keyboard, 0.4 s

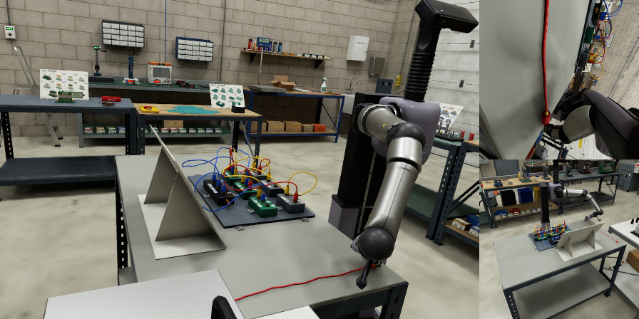R 396 479 766, 68 67 31, -41 0 91, 12, tips 13 22 104, 13 57 106, 6 37 62, -9 34 55. Base. Camera 503, 2 29 96, 100 -8 0

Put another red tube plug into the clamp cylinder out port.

> f7
